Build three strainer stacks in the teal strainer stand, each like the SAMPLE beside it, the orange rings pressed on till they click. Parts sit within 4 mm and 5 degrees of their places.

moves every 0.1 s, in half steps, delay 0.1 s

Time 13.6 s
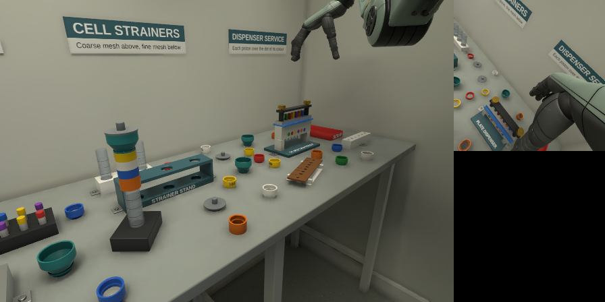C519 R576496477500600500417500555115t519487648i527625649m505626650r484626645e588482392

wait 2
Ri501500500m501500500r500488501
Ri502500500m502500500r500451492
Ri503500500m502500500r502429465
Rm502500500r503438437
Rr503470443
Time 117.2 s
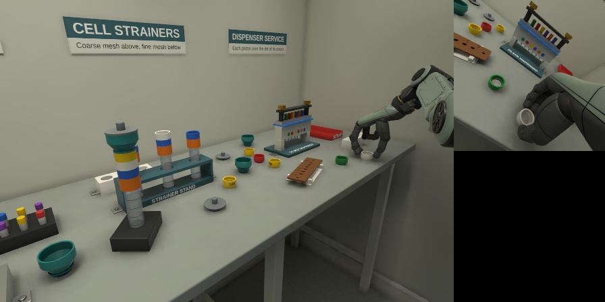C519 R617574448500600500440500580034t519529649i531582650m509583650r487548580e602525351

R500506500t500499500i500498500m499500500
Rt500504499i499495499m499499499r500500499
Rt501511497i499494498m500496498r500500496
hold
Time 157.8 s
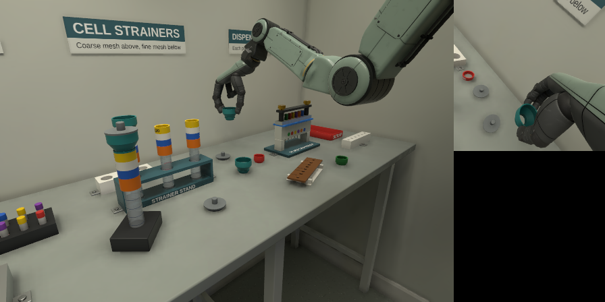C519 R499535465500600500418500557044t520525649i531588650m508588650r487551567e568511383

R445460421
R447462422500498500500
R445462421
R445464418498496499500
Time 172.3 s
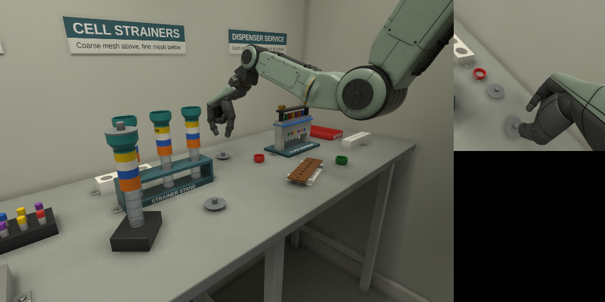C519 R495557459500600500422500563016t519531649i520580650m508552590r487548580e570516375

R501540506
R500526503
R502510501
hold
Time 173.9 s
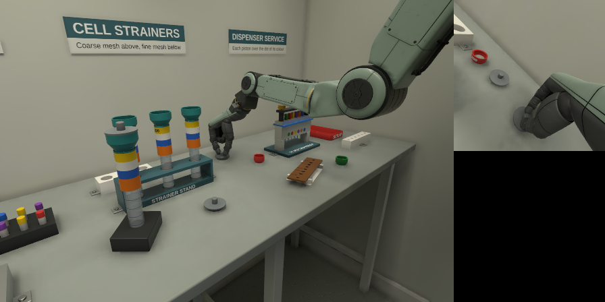C519 R495574461500600500422500563001t520542649i521571651m508552590r487548580e570516375

Rt501506498i501494498m500500498r500500498
R500498500t501511496i502490496m500499496r500500496
R500482500t501512496i502488496
R501460498m500500496r500500496
R498434496500498500500m500500496r500500497
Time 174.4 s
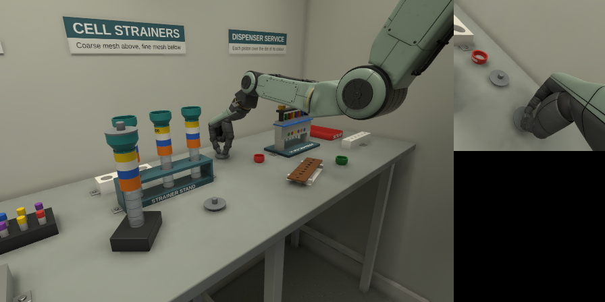C519 R495572461500600500422500563000t520543648i522570650m508552587r487548577e570516375

R495416491m500500496r500500497
R490408484m500500496r500500497
R486408476498498499500
R482410468m500500496r500501497
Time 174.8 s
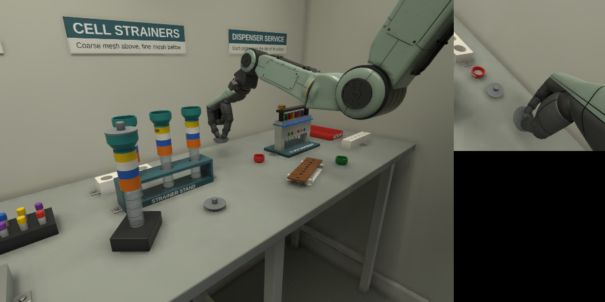C519 R494555459500600501422499562000t519543648i522570650m508552582r487548573e569516375

R480412464498498499500
R478416457m500500496r500501497
R473420451500498500500
R469426445m500501498r500501498
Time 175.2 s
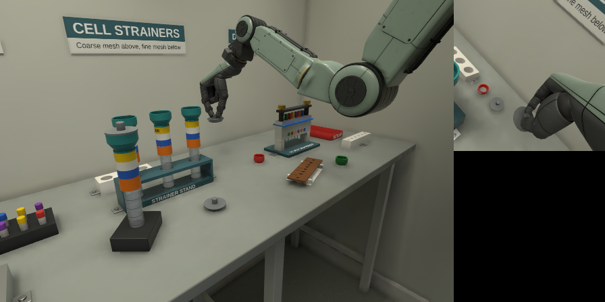C519 R490536451500600500421500561000t519543648i522570650m508552578r487549570e565514375

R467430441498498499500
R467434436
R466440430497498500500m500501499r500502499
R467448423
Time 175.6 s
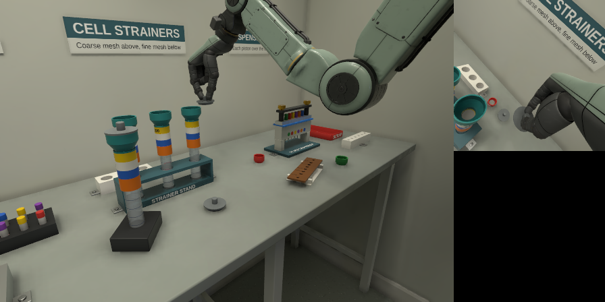C519 R483520438500600501420499561000t519543648i522570650m508553576r487550568e559513374

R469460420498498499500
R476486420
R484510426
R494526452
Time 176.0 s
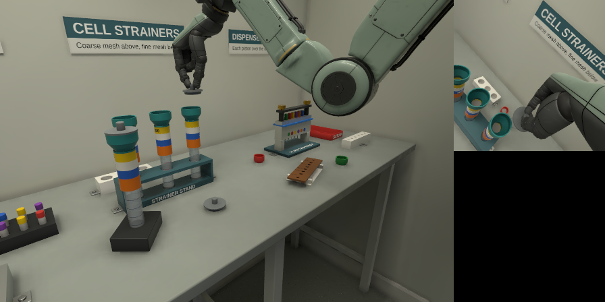C519 R477512421500600501420500560000t520547647i523566648m508554575r487552567e554513368

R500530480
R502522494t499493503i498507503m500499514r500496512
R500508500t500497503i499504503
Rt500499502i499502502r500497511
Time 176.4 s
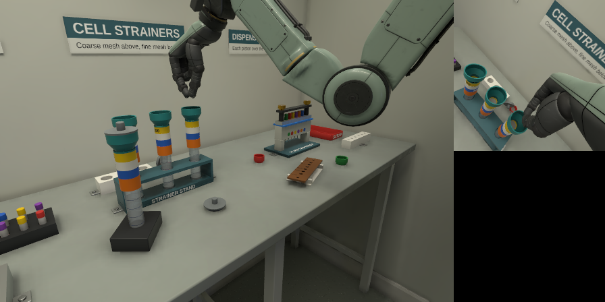C519 R476517414500600500420500560000t520548647i523565648m508553577r487551569e557516363

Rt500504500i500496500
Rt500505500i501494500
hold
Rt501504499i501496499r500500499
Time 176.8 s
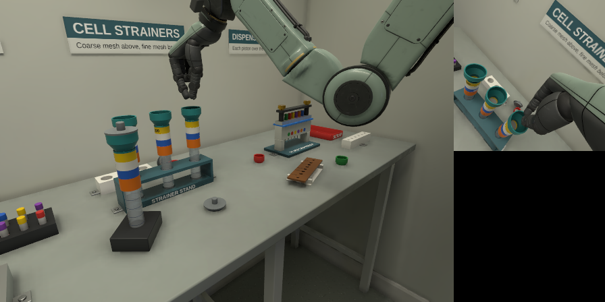C519 R476517414500600500420500560000t519548649i522566651m508553589r487548580e557516363

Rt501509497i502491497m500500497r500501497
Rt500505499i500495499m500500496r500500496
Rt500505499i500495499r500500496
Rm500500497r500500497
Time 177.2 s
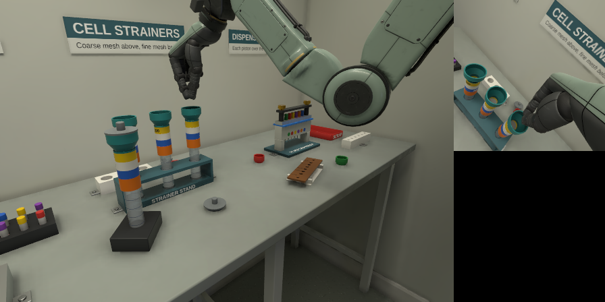C519 R476517414500600500420500560000t520549649i523564651m508553587r487549577e557516363

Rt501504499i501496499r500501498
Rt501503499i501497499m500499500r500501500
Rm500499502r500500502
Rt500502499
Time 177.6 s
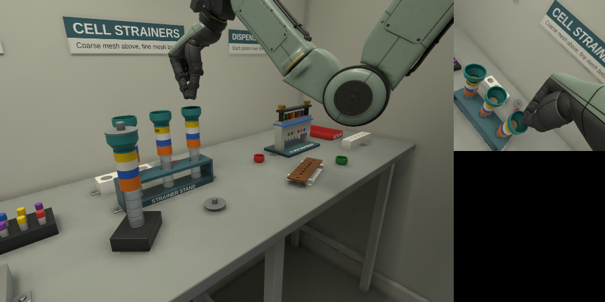C519 R476517414500600500420500560000t519548649i523563651m508552584r487549575e557516363

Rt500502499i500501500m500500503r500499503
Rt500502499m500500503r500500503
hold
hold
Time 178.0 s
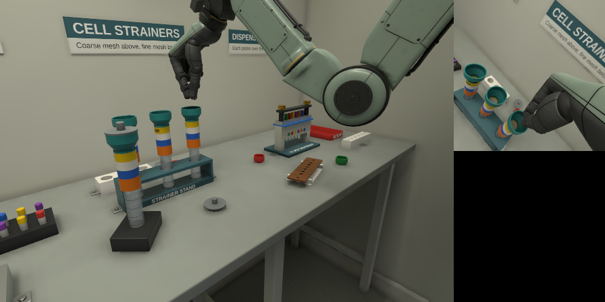C519 R476517414500600500420500560000t519546649i523562650m508552588r487548578e557516363

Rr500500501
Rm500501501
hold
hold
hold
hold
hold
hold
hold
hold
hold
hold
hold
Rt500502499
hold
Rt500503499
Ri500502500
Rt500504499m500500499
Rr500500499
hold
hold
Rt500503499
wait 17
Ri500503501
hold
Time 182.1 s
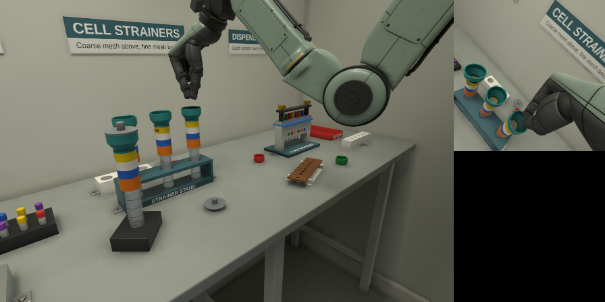C519 R476517414500600500420500560000t519546649i523561650m508553589r487549579e557516363

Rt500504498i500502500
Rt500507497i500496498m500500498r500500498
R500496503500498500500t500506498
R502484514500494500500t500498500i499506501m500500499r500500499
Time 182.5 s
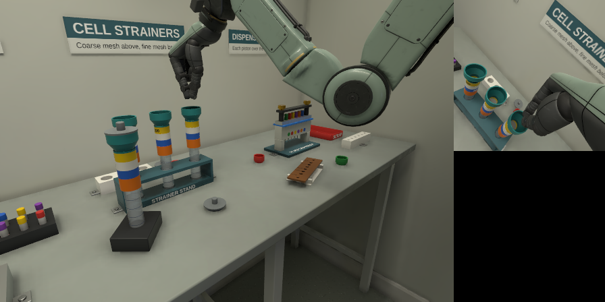C519 R476517414500600500419500559000t519547648i523561650m508553587r487549577e557515364

R502484532500488500500t500487500i498518502m500500502r500500502
R503504561500480500500t500483500i497526502r500500503
R501528580500474500500i498520500
R497546582500472500500t500493500i499508499
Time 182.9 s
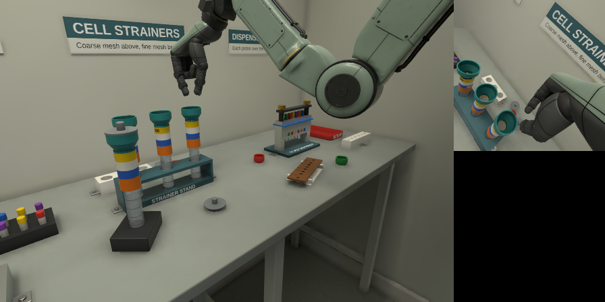C519 R476518426501600500412501547016t519532648i521582652m508553589r487549580e556512372

R492556575500472503500i500500499
R485564567500476503500
R481572559502480501500i499500499
R477580548502486501500t500501500
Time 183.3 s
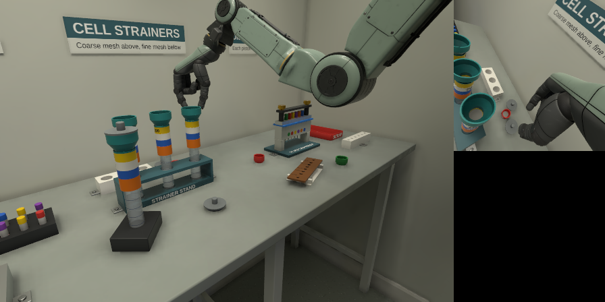C519 R473532441501600499404501529018t519530648i521582651m508553589r487549580e556509380

R476586540502492501500
R476590530t501501500
R478590521
R484588513502504501500
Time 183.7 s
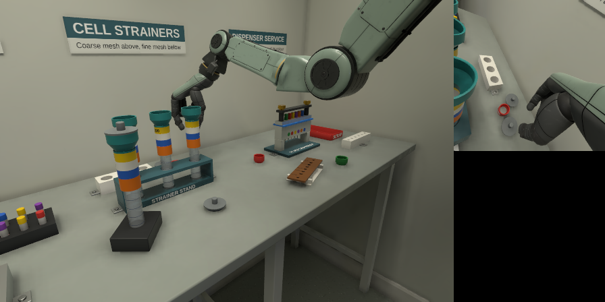C519 R468551449501600499403501525018t519531648i520583650m508553589r487549580e555506383

R488580509502506501500t500501500
R493560502503506502500
R496538499
R500518497502502501500
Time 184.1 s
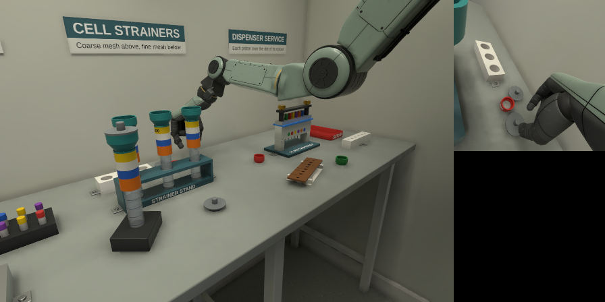C519 R466564450500600500404500529017t519532648i520583650m508553589r487549580e554506383

hold
hold
hold
R497518500t500501500i500499500
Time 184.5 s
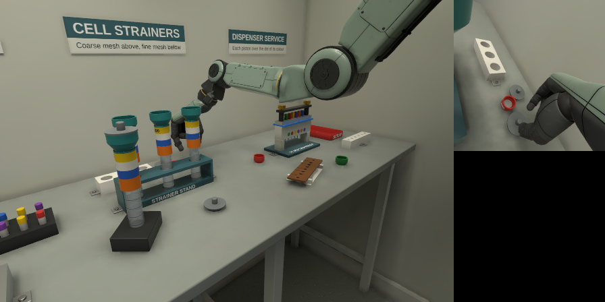C519 R466566450500600500404500529017t519532648i520583650m508553589r487549580e555507382

R497534500t500503500i500497500
R500538500
R500532500t500503500i501497500
R500518500t500503500i501497500
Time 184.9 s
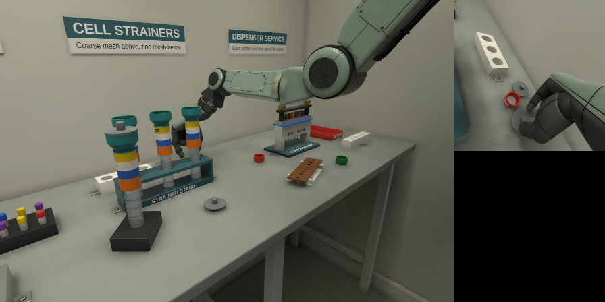C519 R466573450500600500404500529012t520535648i520580650m508553589r487549580e554506383

R500504500t500503500
Rt500503500i500497500
Rt500503500i500496500
Rt500503500i500501500
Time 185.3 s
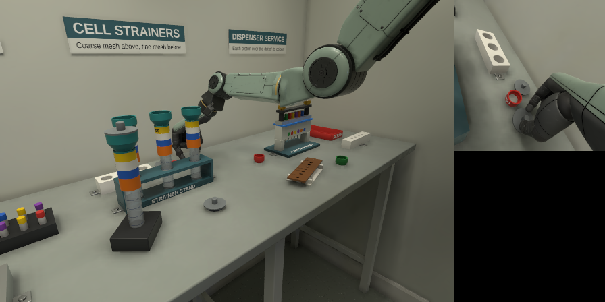C519 R466574450500600500404500529009t520537648i521578650m508553589r487549580e554506383

Rt500501499i500498499
Rt500506498i501493498m500499498r500500497
Rt500507498i501491498m500500496r500500496
Rt500507498i501491498m500500496
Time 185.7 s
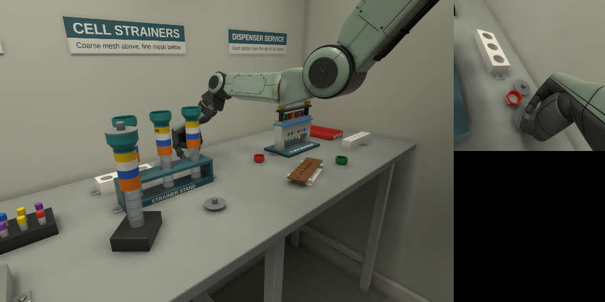C519 R466574450500600500404500529002t520541647i521573649m508552588r487549579e554506383

Rt501506499m500500496r500500496
Rt501506498i501493498m500500496
Rt501508498i501492498m500500496r500500497
Rm500500496r500501497
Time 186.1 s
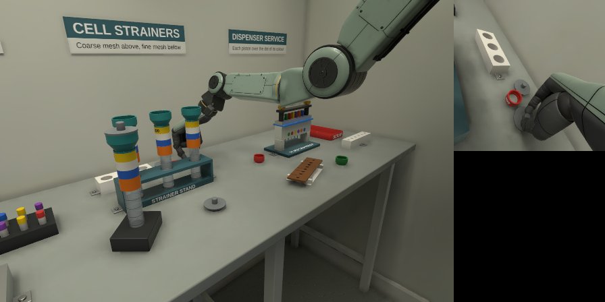C519 R466574450500600500404500529000t520543647i522571649m508553582r487549574e554506383

Rm500500496r500501497
Rt501509498i502491498r500501497
Rm500500497r500501497
R500496500i501491497m500501497r500501497
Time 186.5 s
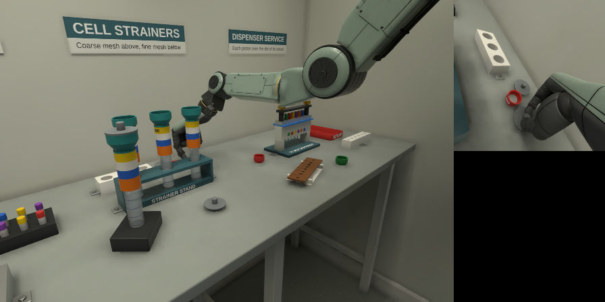C519 R466574450500600500404500529000t520543647i522570649m508553579r487550570e554506383

R503480500t501510497i501490497
R506458499500498500500
R512432501
R518414499498496499500
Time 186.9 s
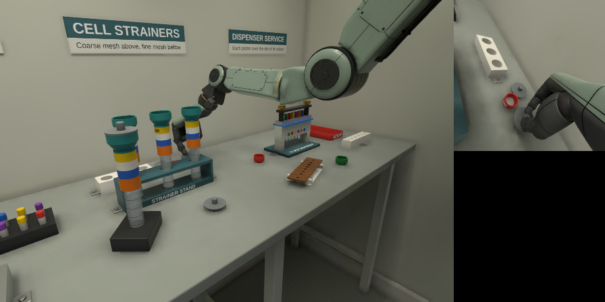C519 R467567450500600500404499529000t520543648i522570650m509554576r487551568e555507382

R524404499
R528402497
R530404491
R530404485
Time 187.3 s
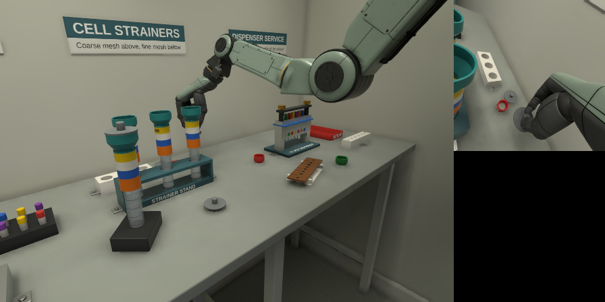C519 R472546449500600500404500527000t520543648i522570650m509554576r487551568e557508382

R529406477498502499500
R529408467498504499500
R524416453498506499500
R518426438498508499500
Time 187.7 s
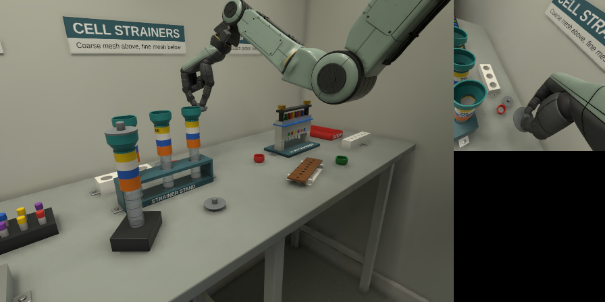C519 R479525443499600501404499530000t520543648i522570650m509554576r487551568e558509381

R508442422498510499500
R494458411498512499500
R482480407497510498500
R474498413498508499500
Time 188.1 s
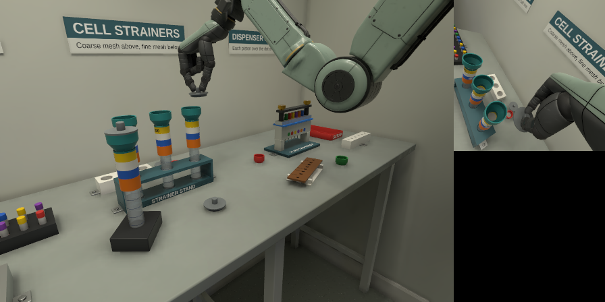C519 R479513423499600500408499538000t520543648i522570650m509554576r487551568e557513372

R479518440498506499500
R489526469498504499500
R496518489
R498506499
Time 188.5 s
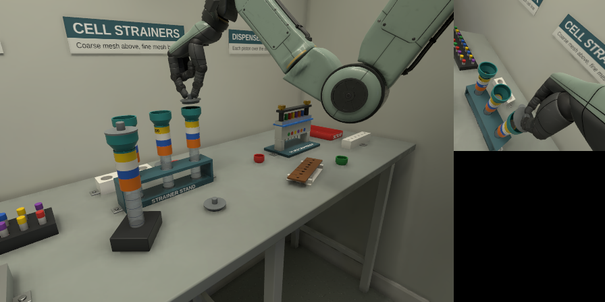C519 R476517414500600500409500541000t520543648i522570650m509554576r487551568e558515366

hold
hold
R501506498
R501514498
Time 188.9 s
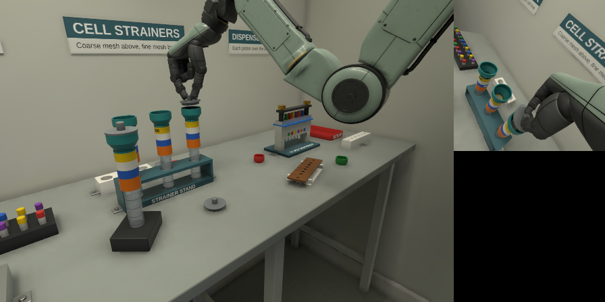C519 R476518414500600500409500541000t520543648i522570650m509554576r487551568e558515366

R500516500
R500512500
R500510500
R500510500
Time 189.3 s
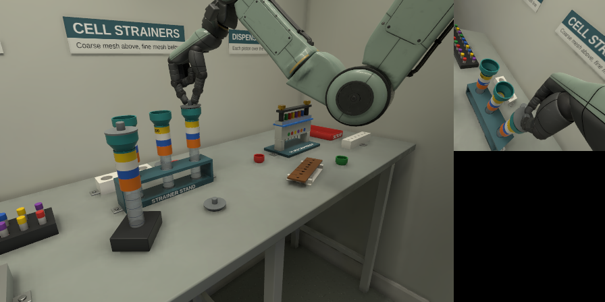C519 R476521414500600500409500541000t520543648i522570650m509554576r487551568e559516365

R500506500
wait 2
Rt501505499i501495499
R500502500t500499500i500499500
Ri500501500
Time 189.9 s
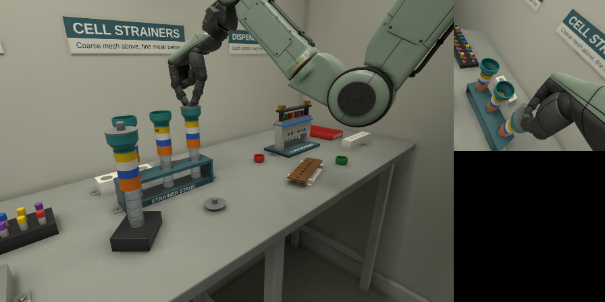C519 R476522414500600500409500541001t520542648i522571650m509554576r487551568e560516364

R500500500
Rt500499500i500501500
R500498500i500501500
R500494500t500495500i499505500m500500501r500500501
R500486500t500492500i498508500m500501504r500498506
